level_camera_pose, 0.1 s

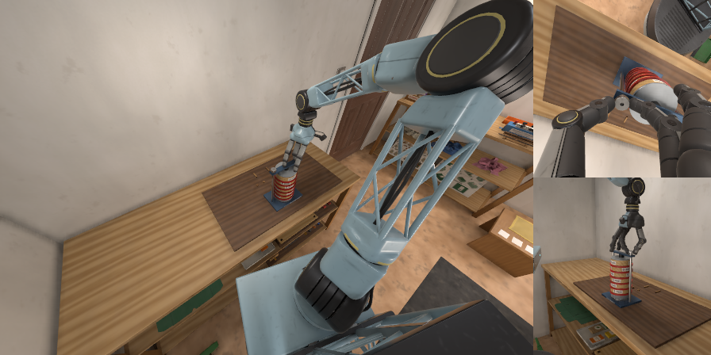R 164 587 680, -1 100 0, -56 -1 -83, 20, tips 0 -23 175, 30 94 177, 0 20 178, -30 94 176. Head -17 48. Camera 884, 0 74 67, 100 0 0
R541647420499600500444499417020t500500500i500500500m500500500r500500500 E500500

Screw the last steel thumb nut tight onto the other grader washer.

R541647420499600500439499421005t500515494i500499501m500476490
